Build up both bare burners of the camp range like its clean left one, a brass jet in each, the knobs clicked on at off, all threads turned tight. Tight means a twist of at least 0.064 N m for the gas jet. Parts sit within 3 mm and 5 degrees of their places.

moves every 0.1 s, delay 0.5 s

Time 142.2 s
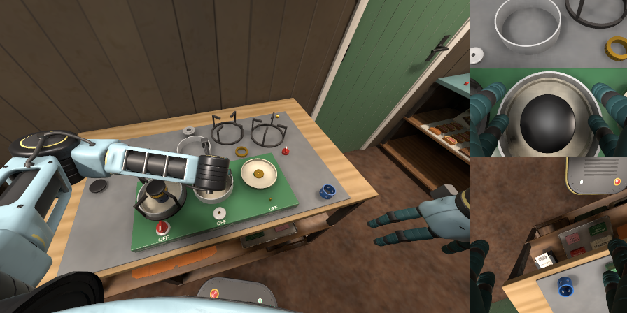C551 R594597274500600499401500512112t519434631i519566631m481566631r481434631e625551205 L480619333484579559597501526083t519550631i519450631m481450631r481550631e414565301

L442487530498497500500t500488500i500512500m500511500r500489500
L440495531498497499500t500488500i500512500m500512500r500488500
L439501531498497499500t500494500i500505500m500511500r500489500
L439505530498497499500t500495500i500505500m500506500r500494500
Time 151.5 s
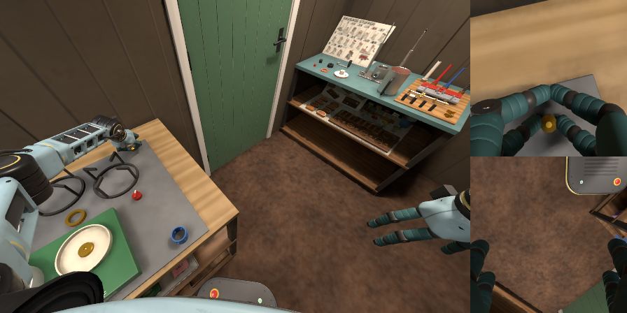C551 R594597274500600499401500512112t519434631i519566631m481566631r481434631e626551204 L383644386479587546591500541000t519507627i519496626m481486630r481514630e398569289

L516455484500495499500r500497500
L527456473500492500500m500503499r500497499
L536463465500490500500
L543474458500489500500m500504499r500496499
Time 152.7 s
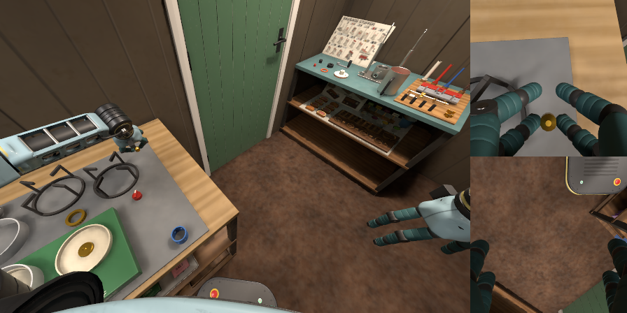C551 R594597274500600499401500512112t519434631i519566631m481566631r481434631e626551205 L408622362469586541579500561013t519514631i519486631m481484632r481515632e385559276

L546505455499487500500m500505498
L541504460499488500500r500494498
L533504467499490500500m500506498
L521502479
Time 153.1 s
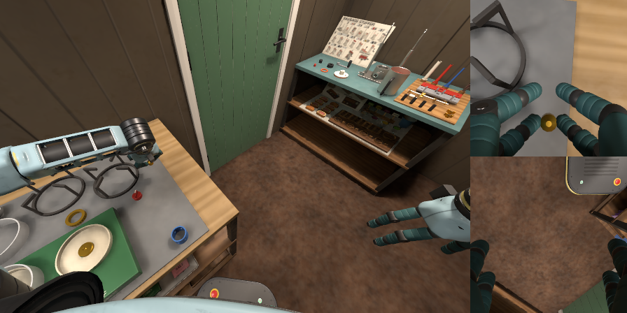C551 R594597274500600499401500512112t519434631i519566631m481566631r481434631e626551205 L425623345463586535568499574013t519514631i519486631m481485631r481515631e387560279

hold
hold
Lr500493498
Lm500507498
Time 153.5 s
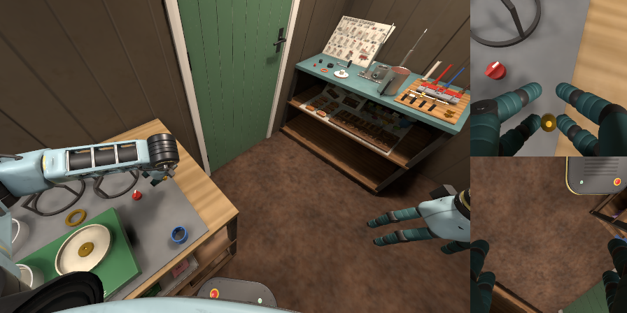C551 R594597274500600499401500512112t519434631i519566631m481566631r481434631e625551205 L439625331458586529557499582013t519514631i519486631m481485631r481515631e393564285

hold
Lr500493497
hold
L499500498
hold
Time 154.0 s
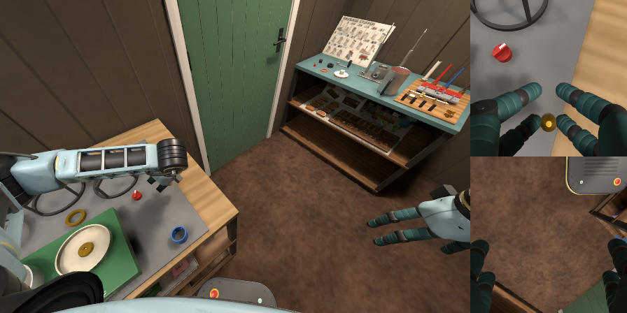C551 R594597274500600499401500512112t519434631i519566631m481566631r481434631e626551205 L442625328458586528555500584013t519514631i519486631m481485631r481515631e394565287

Lr500493498
Lm500508498
Lm500508497r500492498
hold
Lm500508497r500492497
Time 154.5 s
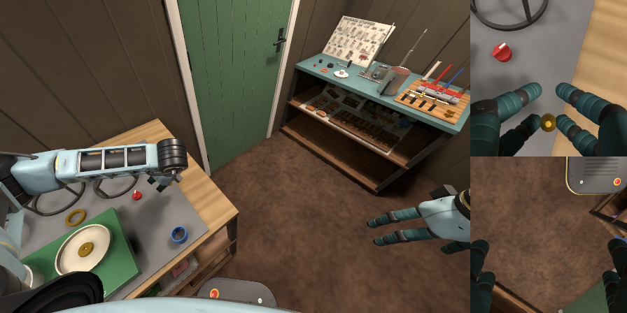C551 R594597274500600499401500512112t519434631i519566631m481566631r481434631e625551205 L442625328458586528555500584013t519514631i519486631m481485631r481515631e394565287

B499501501
B492508507
Lr500491497 B481518516
B473526523
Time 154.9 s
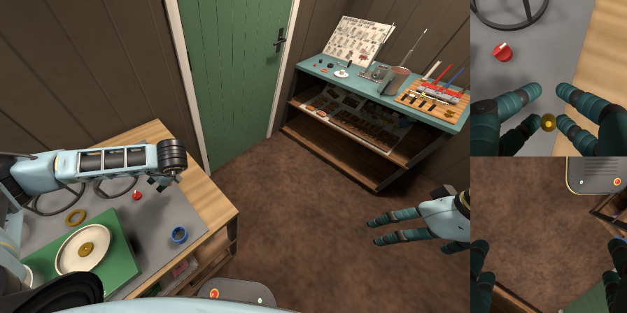C551 R594597274500600499401500512112t519434631i519566631m481566631r481434631e625551205 L442625328458586528555500584013t519514631i519486631m481485631r481515631e394565287

Lm500509497 B472527523
B479521518
B489511509
B491509508
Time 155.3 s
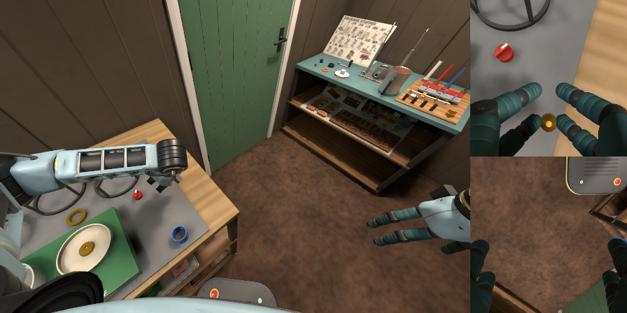C551 R594598273499600499401499512112t519434631i519566631m481566631r481434631e622551203 L441625327457586527555501584013t519514631i519486631m481485631r481515631e390565283

B484517514
Lr500490497 B477527521
B475529523
Lm500509496r500490496 B480523518
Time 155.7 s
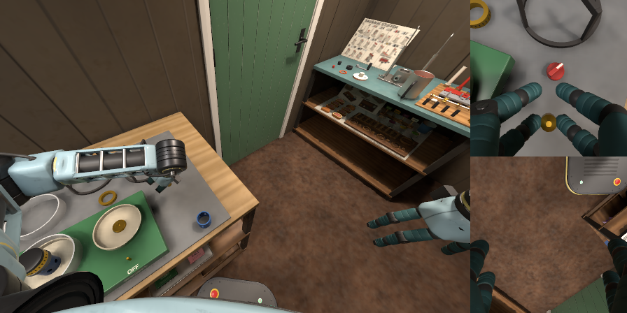C550 R595596274501600500401501512112t519434631i519566631m481566631r481434631e628551207 L443625329459587528555499584013t519514631i519486631m481485631r481515631e397565288

B489513510
B492510508
Lm500510496r500490496 B486518514
B479528521
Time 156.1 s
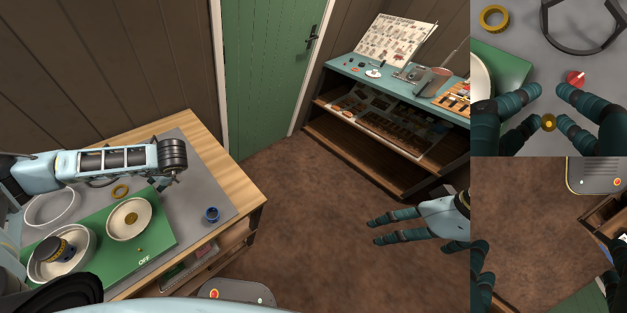C551 R593598273499600499401499512112t519434631i519566631m481566631r481434631e621551203 L440625327457586527555501584013t519514631i519486631m481485631r481515631e389565283

B477531523
B481525518
hold
Lm500511497
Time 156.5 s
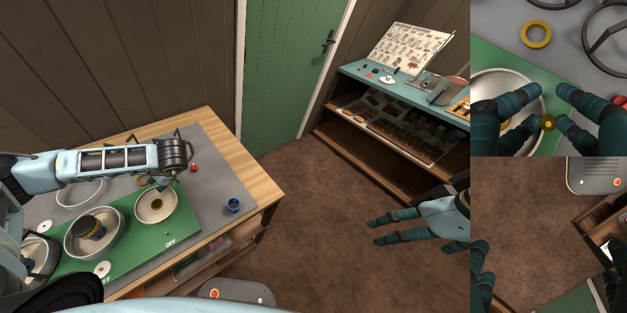C551 R594598274499600499401500512112t519434631i519566631m481566631r481434631e623551204 L442625328458586528555500584013t519514631i519486631m481485631r481514631e391565285

hold
hold
Lm500511496
hold
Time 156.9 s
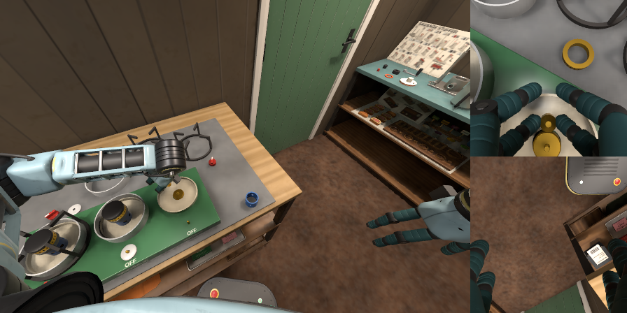C550 R595596274501600500401501512112t519434631i519566631m481566631r481434631e630551206 L443626329459587528555499584013t519514631i519486631m481485631r481514631e398565288

L496500498500500499500
hold
hold
Lm500512495
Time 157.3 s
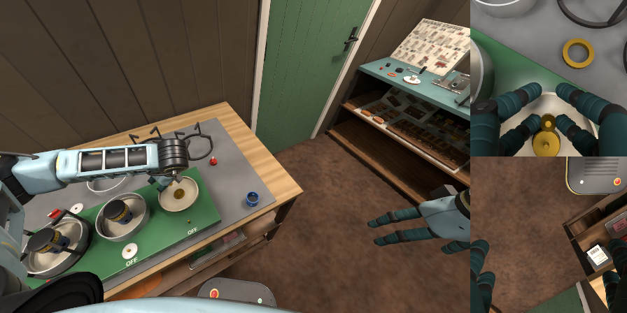C551 R594598274499600499401499512112t519434631i519566631m481566631r481434631e623551204 L441625328457586527555501584013t519514631i519486631m481485632r481514631e392565286

Lr500489496
hold
hold
hold
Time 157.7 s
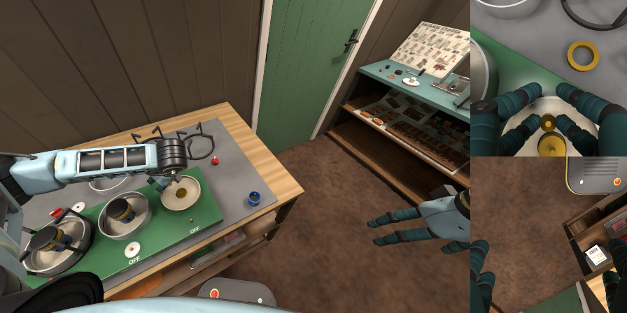C551 R594597274500600499401500512112t519434631i519566631m481566631r481434631e626551205 L442625328458587527555500584013t519514631i519486631m481485632r481514631e394565287

L505501497
L511502493
L517503489
L519504488
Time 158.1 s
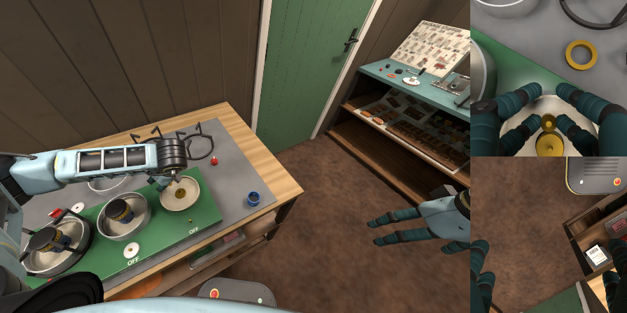C551 R594597274500600499401500512112t519434631i519566631m481566631r481434631e626551205 L442625328458587527555500584013t519514631i519486631m481486631r481515631e394565287

L518506489r500488495
L513507492
L507509495
L503509497
